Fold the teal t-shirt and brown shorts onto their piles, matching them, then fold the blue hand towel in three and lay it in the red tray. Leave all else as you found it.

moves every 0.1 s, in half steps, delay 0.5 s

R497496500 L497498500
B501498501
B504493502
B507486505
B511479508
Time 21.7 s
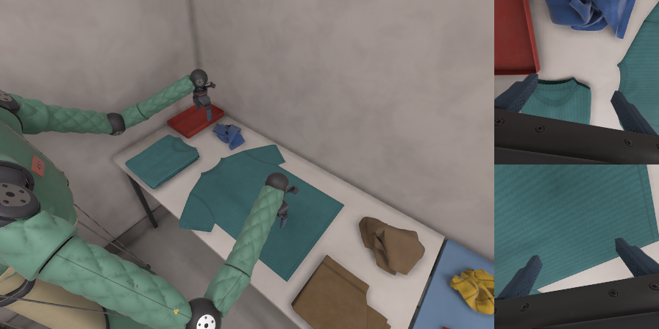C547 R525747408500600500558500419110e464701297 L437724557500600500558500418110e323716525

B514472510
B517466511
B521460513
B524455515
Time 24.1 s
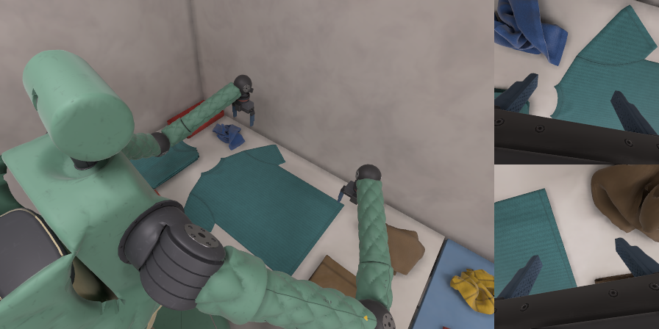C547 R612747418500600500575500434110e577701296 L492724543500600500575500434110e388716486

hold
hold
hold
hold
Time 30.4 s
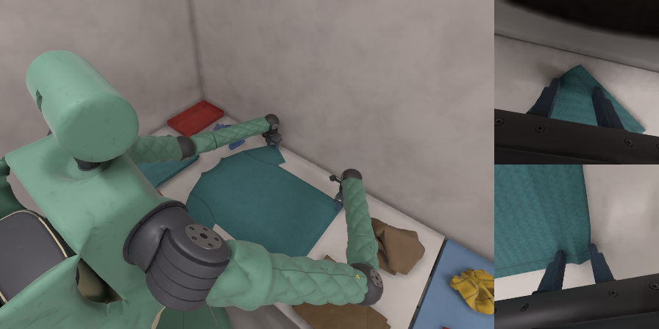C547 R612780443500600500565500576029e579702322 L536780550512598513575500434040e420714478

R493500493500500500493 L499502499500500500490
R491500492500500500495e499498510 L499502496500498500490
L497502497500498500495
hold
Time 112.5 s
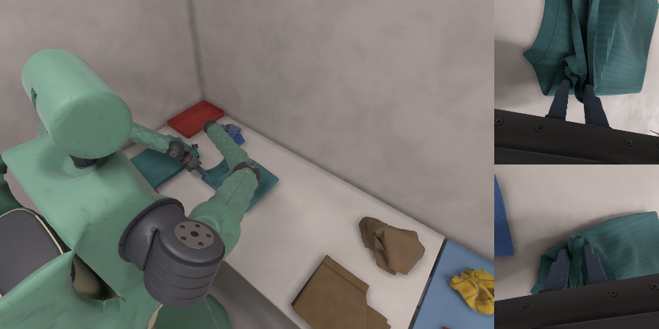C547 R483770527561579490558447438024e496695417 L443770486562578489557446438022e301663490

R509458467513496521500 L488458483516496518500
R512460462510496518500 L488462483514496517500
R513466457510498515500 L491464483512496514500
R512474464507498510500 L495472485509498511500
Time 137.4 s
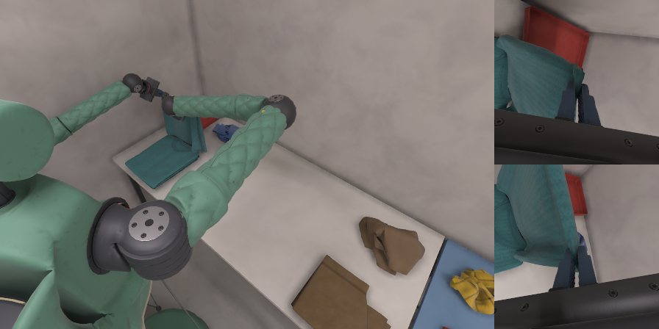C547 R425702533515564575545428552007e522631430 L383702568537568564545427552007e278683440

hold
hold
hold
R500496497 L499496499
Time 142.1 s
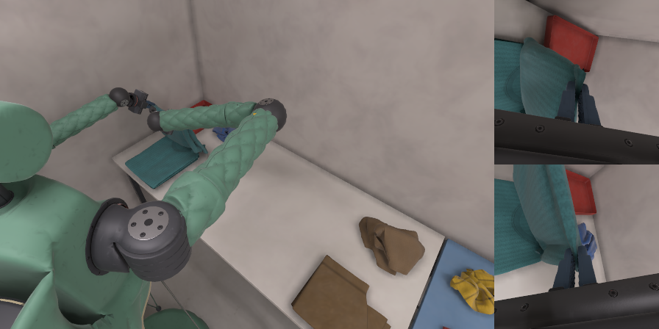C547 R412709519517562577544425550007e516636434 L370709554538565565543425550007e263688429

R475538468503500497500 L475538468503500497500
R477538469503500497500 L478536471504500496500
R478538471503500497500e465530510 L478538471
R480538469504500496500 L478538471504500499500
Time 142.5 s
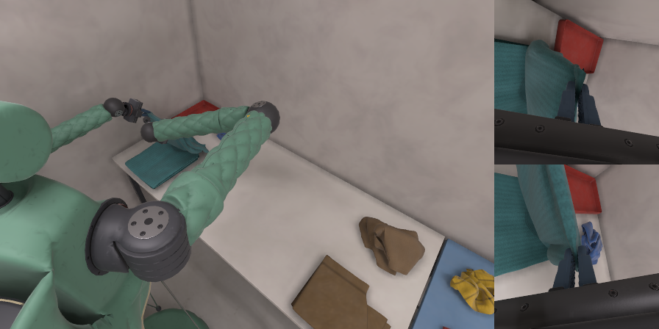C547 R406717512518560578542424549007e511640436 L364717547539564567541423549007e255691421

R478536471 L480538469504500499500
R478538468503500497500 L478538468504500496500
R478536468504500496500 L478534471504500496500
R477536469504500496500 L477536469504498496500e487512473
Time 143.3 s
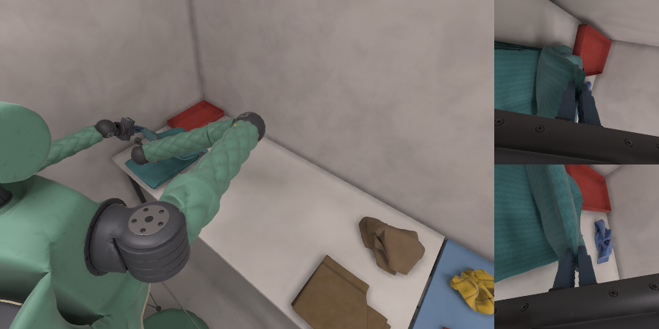C547 R395734499520555581539420545007e500653439 L354734535542558570538419545007e244698405

hold
hold
hold
hold
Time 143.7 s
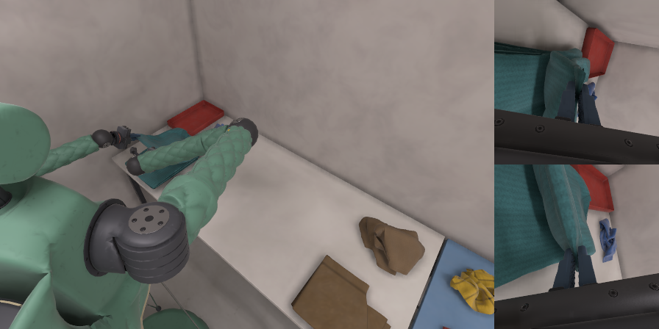C547 R390741494521552583538418542007e494660440 L349742530543555571536417542007e240701398

R500496497501500499500
hold
hold
hold
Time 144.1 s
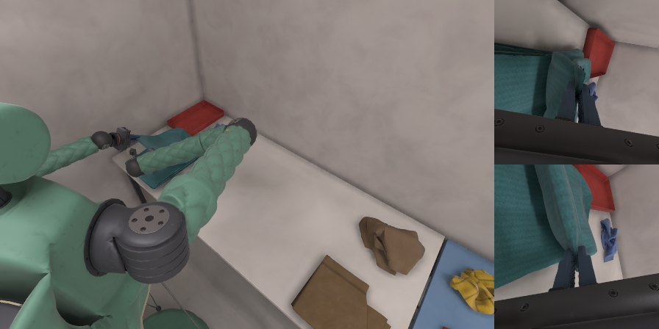C547 R390742494521552583538418542007e493660440 L349742529543555571537417542007e240701397

hold
hold
hold
hold
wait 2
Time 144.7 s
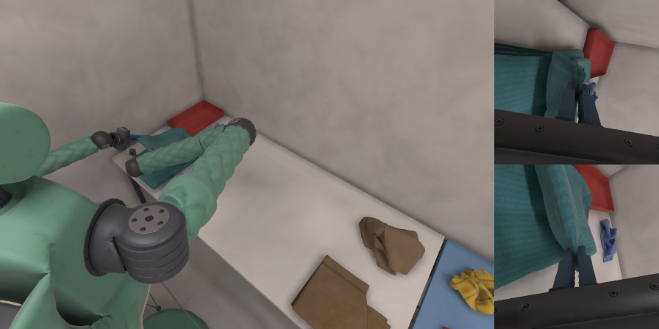C547 R390742494522552583537417542007e492660440 L349742529543555571537417542007e239701397

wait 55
R501488496 L501488496
R501478496 L501478496
R500468494 L499468496
R498462493 L497462494
R500460494 L498458493
R500460494e497478506 L500458494
R498460493 L500460494
R497460494 L499460496
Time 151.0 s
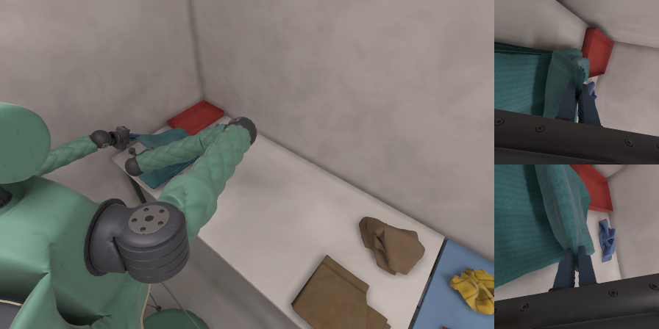C547 R390739493522552583537417542007e493659440 L349740529543555571536417542007e239700397

R500470494 L499468496
R501476496 L499476496e500488511
R501486496 L501486496
hold
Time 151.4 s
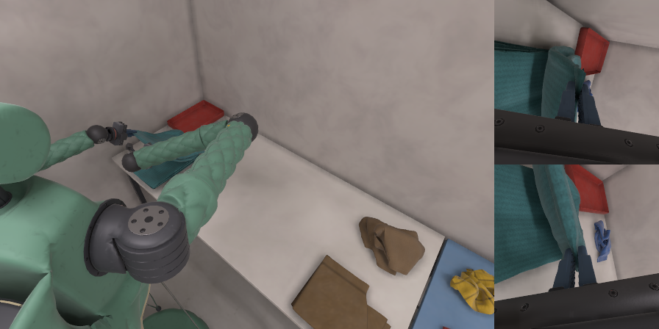C547 R389731492521552583537417542007e494655441 L348732528543555571537417542007e237697397

hold
hold
hold
hold
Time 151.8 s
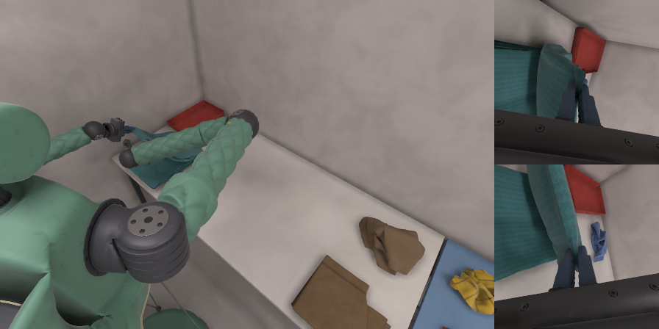C547 R389726492522552583537417542007e494652441 L347726528543555571537417542007e235694397

L503496497
hold
hold
hold
hold
hold
hold
L503496497
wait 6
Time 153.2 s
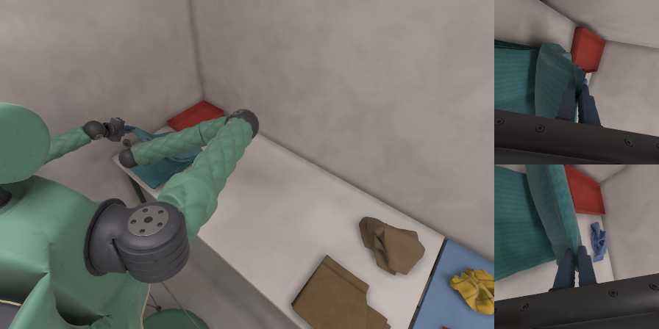C547 R389726492522552583537417542007e494652441 L347726527543555571537417542007e235694398

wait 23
R494496489 L494496489501500499500
R487496479501500499500 L487494479
R480498472503500497500 L478498471503500497500
R477504469504500496500e468512508 L477504469504500496500
R483520475504500496500e466518506 L483522475504500496500
R488534483504500499500e473528502 L490534485
R496544490504500499500e476534499 L494544489503500497500
R498544490503500497500e476530499 L497542492506500497500
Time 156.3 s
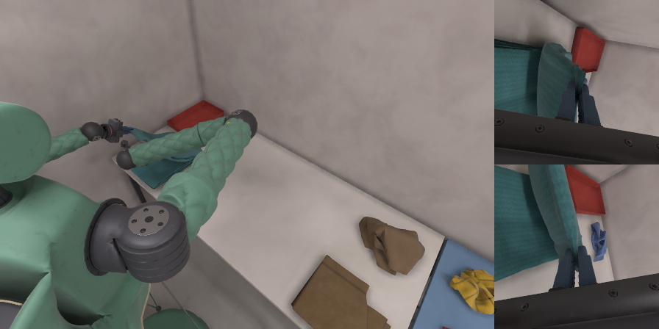C547 R386726489522551583537417542007e493653442 L345726525544555572536417542007e233693395

R496540487503500497500e473530499 L494542489
R491540486504500496500e470532499 L493542485503498497500
R490540485504500496500e470532499 L491536483504498496500
R488540483506500497500e469532498 L491540483506500494500
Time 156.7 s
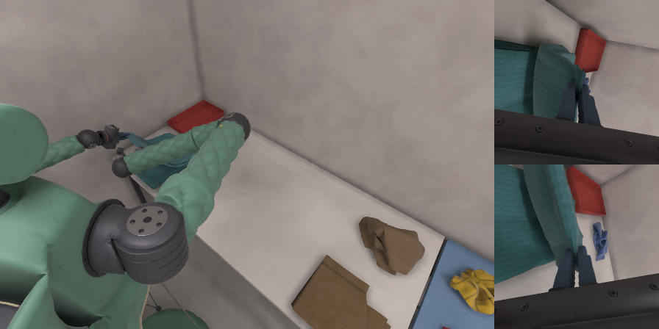C547 R383732485523548585535415539007e487656443 L341732521545552573534415540007e230694389

R488538483506500497500 L490538485507500496500
R490538482504500496500 L488540483506500497500
R490538482504500496500 L490538482504500496500
R488538483504500496500 L490536482506500494500
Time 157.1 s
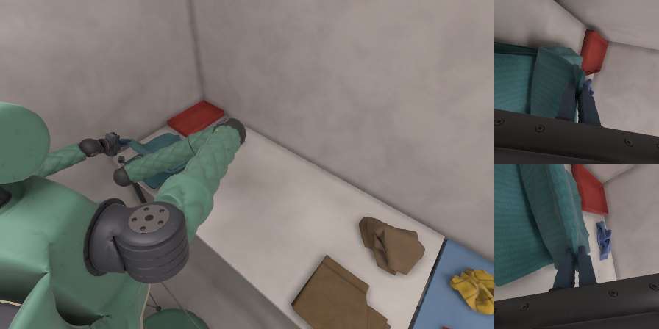C547 R381742483524545586532413537007e482662442 L340742518546549574532413538007e231699384

R488538483506500494500e462530496 L488540483507500496500
R487538482508500494500e459528496 L488540483508500494500
R487538482508500494500e459532494 L488536483508498494500
R488534483507500493500e463530492 L488534483507498493500
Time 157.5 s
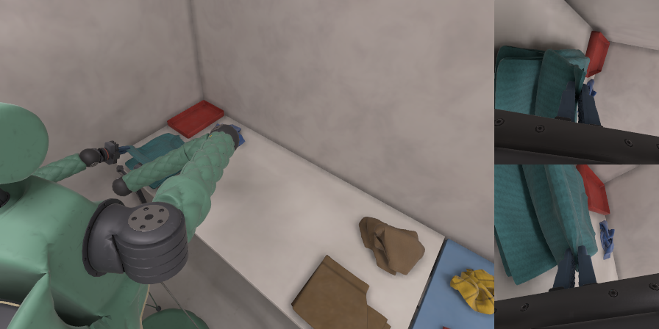C547 R378751480526542587530411534007e476669442 L337751515547544576529411534007e231705378

R494528486506500494500e469526492 L493528485506500494500
R496518490504500499500 L496516490506500497500
R498508493 L498508493
R501500496501500499500
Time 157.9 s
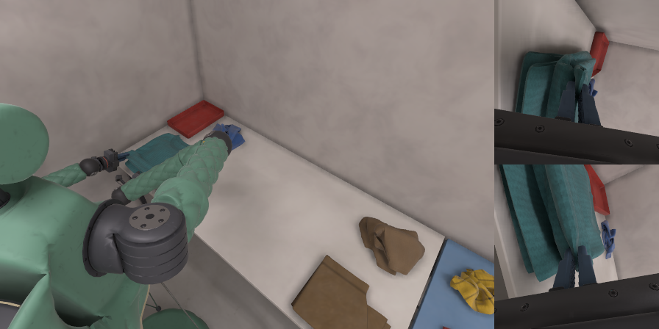C547 R375760476527536589526408529007e469676440 L334760512549539578525408529007e233711370

hold
R501498499
L501498499
hold
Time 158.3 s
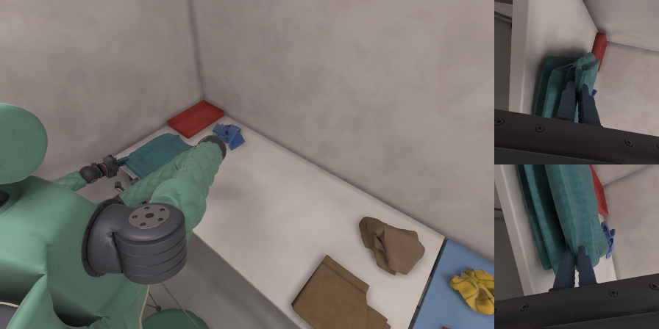C547 R373766474528532590523406526007e464681439 L332766510550534580522406526007e236717364

hold
R504498499
hold
hold
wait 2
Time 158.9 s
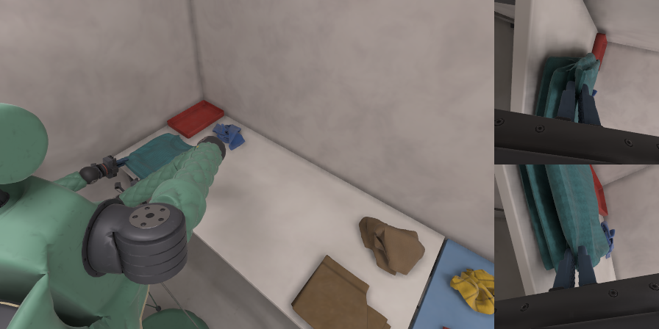C547 R373766474528531591523406526007e463681439 L332766510550534580522406526007e236718363

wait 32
R501494499500500500507 L503494497500500500507
R501494499500500500521 L503492497500500500521
R501492499 L501492499
L501492499
R501494499
R501496496 L501496496
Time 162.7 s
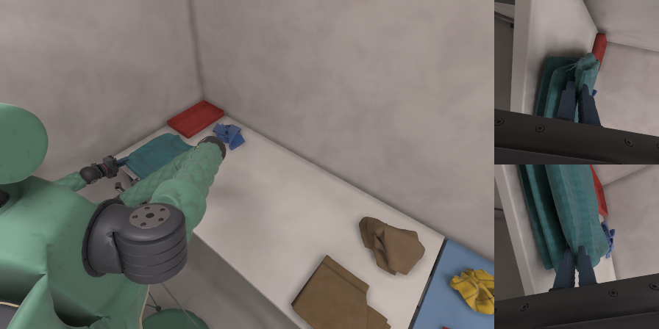C547 R373766474528532591523406526007e463681439 L332766510550534580522406526007e236718363

R494496486499500501500 L496496487499500501500
R485494475497500503500 L487494476497500503500
R480490464496500504500 L480492464497500503500
R478488454496500504500e484508499 L478488454496500504500
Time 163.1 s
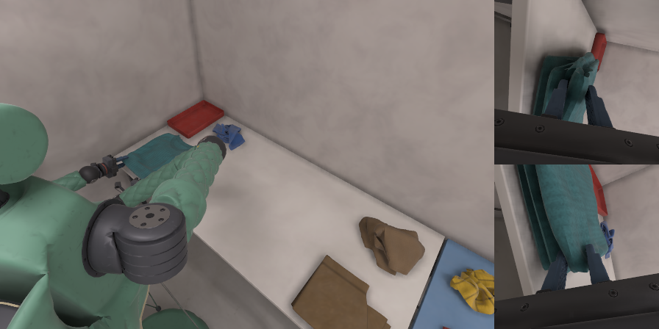C547 R373765474528532591523406526028e463681439 L332765510550534580522406526028e236717364

R481482451494500506500e489504500 L482482449493500507500
R488478455493500507500e499504499 L488476455492500506500e463456498
R494480463493500507500 L494478463493500504500
R500484475496500504500 L500482475496500504500
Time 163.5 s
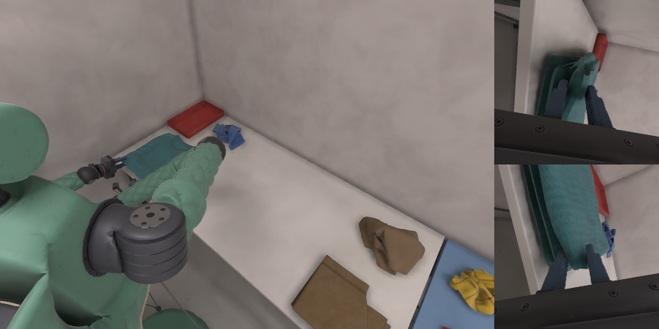C547 R371764471528533590524407527028e463682439 L330765507550535579523407527028e234716362

R501490487 L503490486
R501494496
hold
hold
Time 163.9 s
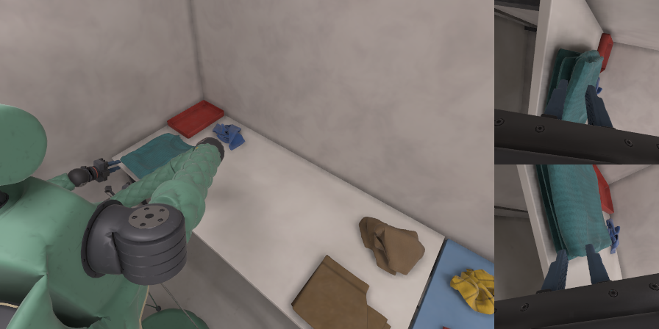C547 R367761461526539588528409532028e462683438 L326761497548541577527409532028e226709357

hold
R513476487494502503503 L507476490496506504503
R525456477486504506508 L510452481492510509509
R538436467480508512500e557478502 L512430473487514513500e456406552
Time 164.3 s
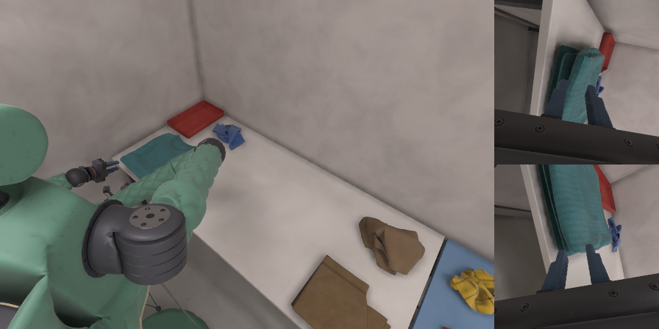C547 R367760459526540588529410533028e463683438 L326760494548543577528410533028e224707355

R545426460478510512504e565478499 L518424467485518516509e461404552
R553424451475506512500e576480493 L522422466483522520500e468408553
R561434445473504510500e583482489 L526432464485522521500e480422553
R570442445477498506500e589476486 L531440466489522523500
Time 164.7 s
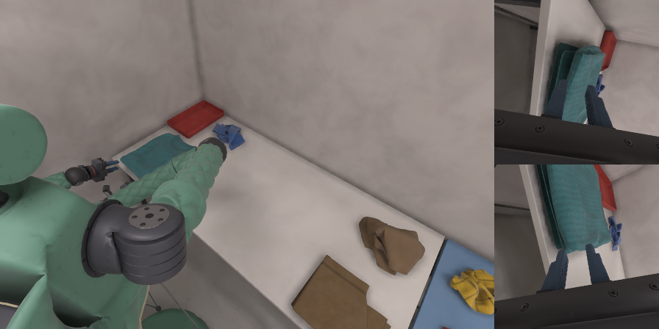C547 R368756458526544586531412535033e464682438 L326757494549545574531411534028e222704357

R577446449479492502500e594466483 L533446468492520523500
R584448453479490502500e603456477 L535450473492520523500
R588452460479490502503e610452470 L536452477493518521503
R591456469482490502500e613450461 L538456478495518520500
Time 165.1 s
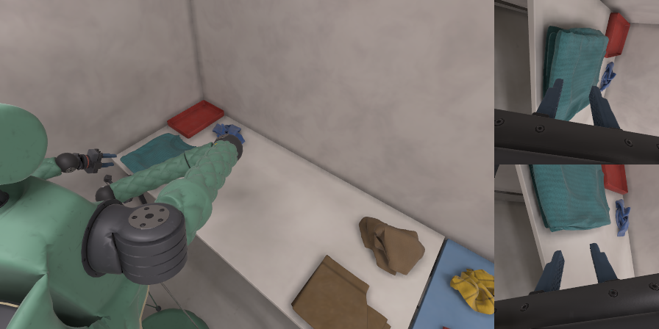C547 R379742448525561575540423549040e480678438 L330742487551560562547420538040e214684366

R597458474482490502500e619444451 L536458480496518521500
R600460477482492502500e621440441 L536460482495516523500
R603462483482492502500e623438427 L537464485493516521500
R603466488483490500500e623438416 L537466488495516520500
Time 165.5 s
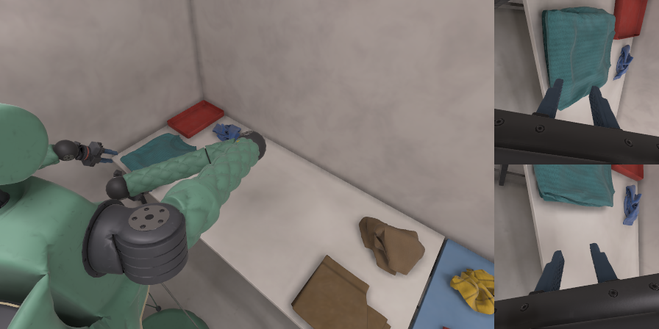C547 R395730438520573565539433563040e502670433 L337731481548572550565432534040e212675374

R603470491483490500503e617442405 L537470491496514518500
R603472494483492500500e614442396 L535472492495514517500
R603474497484492502500e603444388 L537474494495514517503
R605476501484492502500e596446381 L537478497495514517500
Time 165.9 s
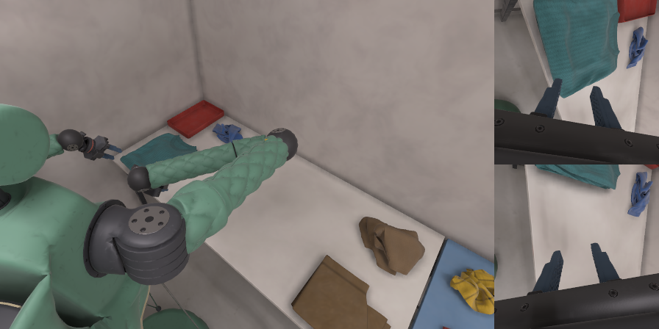C547 R416722433514582556535443575043e528658423 L345722477542581542579445528043e216674383

R606478502484494502500e584452378 L537480497496512516500
R605480507486494500500 L537480499496512516500
R605482507486492500500 L537482499496512516500
R605484510487492502500 L535484501496512516500
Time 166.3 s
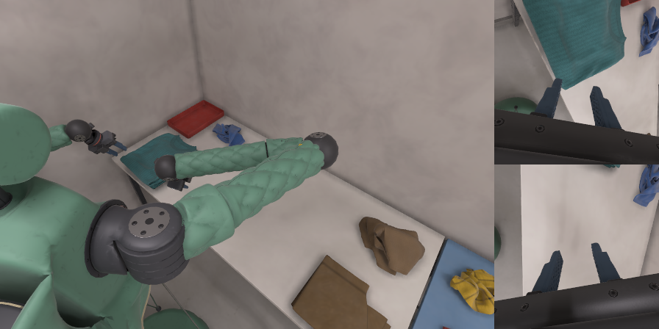C547 R439715431510588546529454584046e554645402 L352716476535587534588457520043e222676394

R608484512487494502503 L535484504496512516500
R606486514486494500500 L534488505497512514500
R601490514487494499500e521486429 L534490505497512514503
R602490515489494500500e516484437 L533490507497512514500
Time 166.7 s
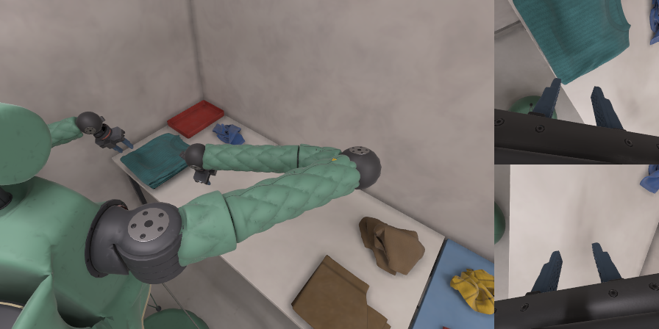C547 R462711433506593536525464590046e573635374 L360713475527592528594469512046e231677405

R604490517489494500500 L534490508496510513500
R604490517489494500500 L534492508496510513500
R602492518489492500500 L534492511497510514500
R604494519489492500500 L536494509497510514500
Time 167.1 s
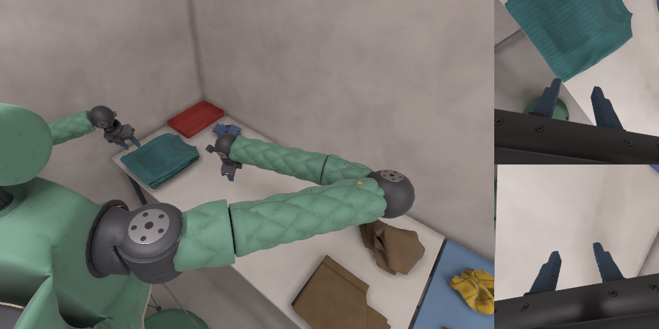C547 R486709435503597526520474594049e582631349 L368710477518595524598480504046e241678416

R601494520489494500500 L534496511497510511500
R579496516492496500500 L526498508497508509500
R554496510494498500500 L516496507499506507500
R526494505
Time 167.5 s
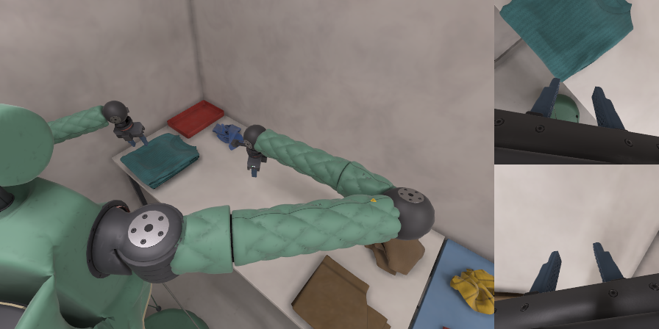C547 R509707440501598517516483597049e585629334 L377709479510598520599491496049e252678426

R504494499499500499500 L499496499
hold
hold
L499498499
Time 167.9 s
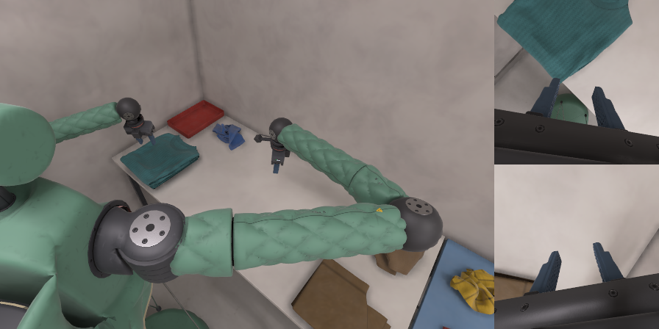C547 R529707444499600510512490599049e586629327 L384708481503598517599499489049e262677434

hold
R497498500 L497500500
R494498500 L494500500
hold
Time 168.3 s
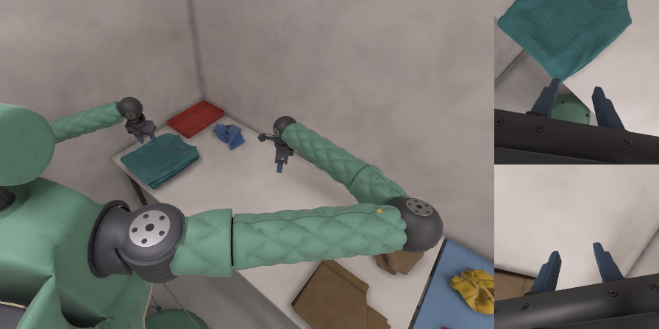C547 R531707444500600509511491599049e586629327 L384708482502598517599500488049e264677435

hold
hold
hold
B500499499
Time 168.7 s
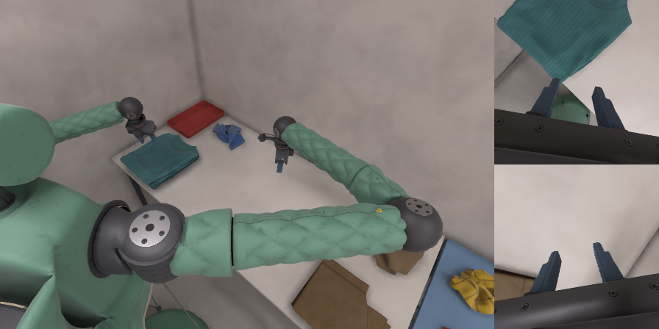C547 R531707444500600509512491599049e586629327 L384708482502598517599500489049e264677435

B500494493
B501487484
B502480475
B503473466
B503466458
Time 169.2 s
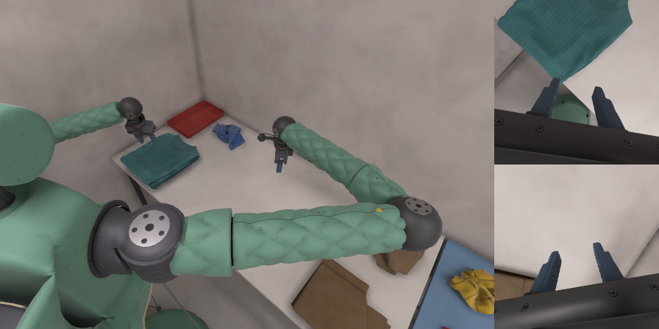C547 R531707444500600509512491599049e586629327 L384709482502598518599500489049e264677435

B503460451
B503455445
B503452441
B502450438
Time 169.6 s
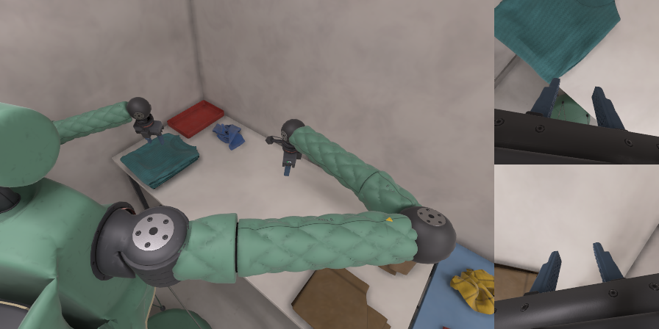C547 R541707438501600509516491598049e592629318 L396709482503598517599499484049e276677441

B502449436
B503451438
B503451438
B503455444
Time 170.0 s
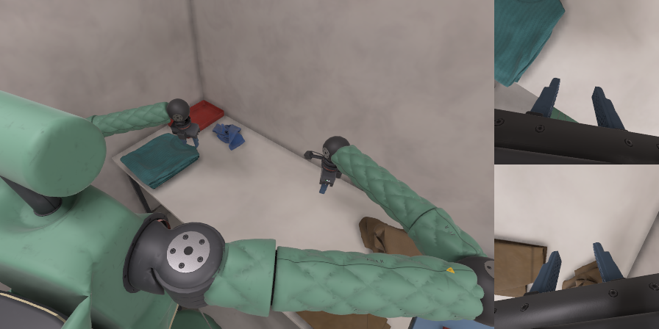C547 R577707413502600508530492595049e609629287 L440709478505598517595500470049e313677455

B503460450
B502465456
B502470462
B502478472
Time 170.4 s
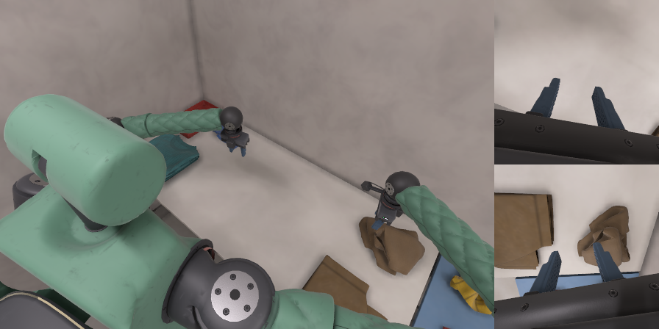C547 R616707373503600508548491588049e624629244 L494708463508598515588500452049e365677464

B501485480
B500493491
hold
hold
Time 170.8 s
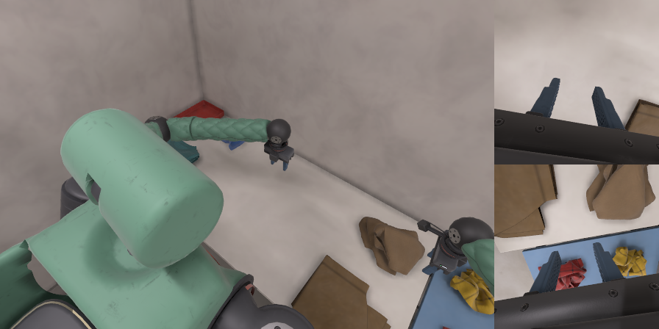C547 R642707336504600508561491579049e630629208 L535709444511598514579500439049e407677465

hold
hold
R503500494
hold
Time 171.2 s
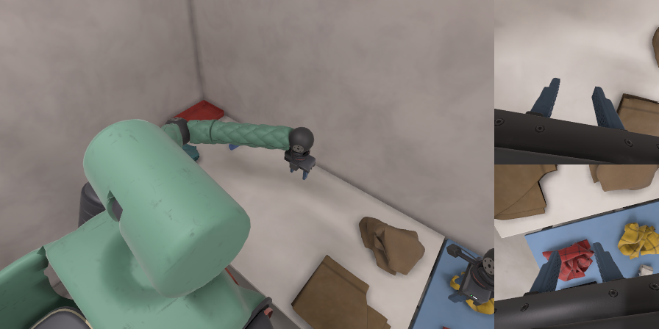C547 R651707320505600508565491575049e630629193 L550708434511598513576500435049e424677463

hold
hold
R505506518500502497500
R516520538500506494500
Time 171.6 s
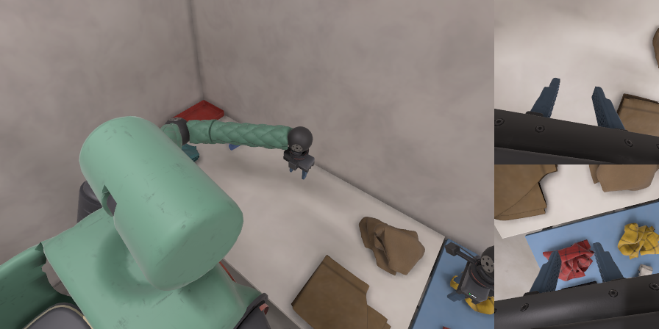C547 R650707321505600507565491575049e630629193 L550709435512598513576500435049e425677463

R529532556498508490500
R538540570498510487500
R541544576500512486500
R539544574500512486500e537508603
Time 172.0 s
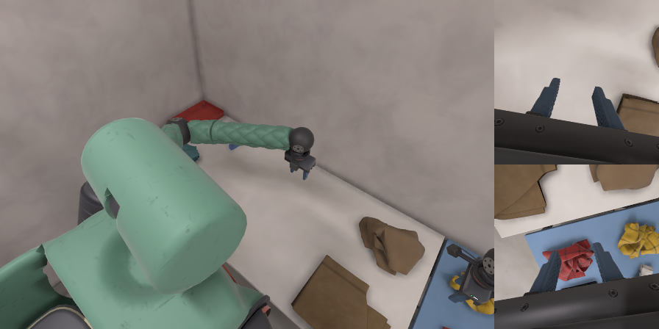C547 R651707320505600507565491575049e630629193 L550709434512598513576500435049e425677463

R538540573500512486500
R537536572500510486500
R538542576500510486500
R537540572501510487500
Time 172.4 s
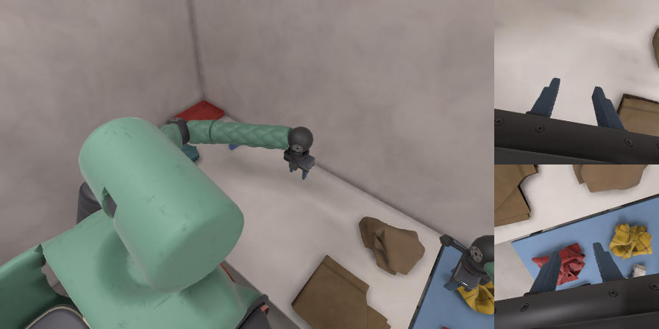C547 R657714332511599506569488572049e636630206 L550709434512598513576500435049e424677463

R529532556501510490500 L499498499
R520520539500506492500e510510571
R509508520e505506544
Re502508524
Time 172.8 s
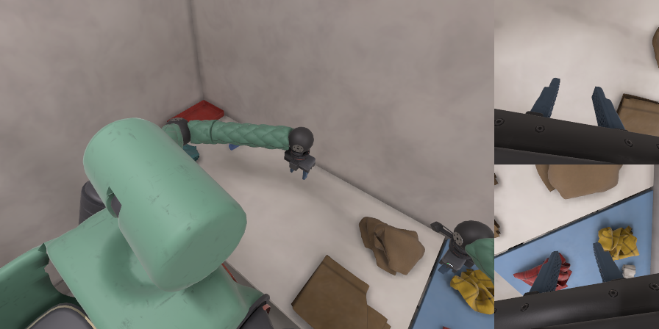C547 R666725348521598504573481565049e643633225 L550709434511598513576500435049e425677463

hold
hold
hold
hold
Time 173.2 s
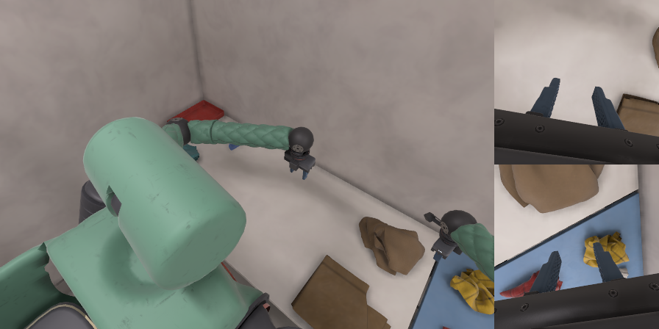C547 R674733361529596502576476561049e646636240 L550709434511598513576500435049e425677463

R499496499
hold
R497494497
hold
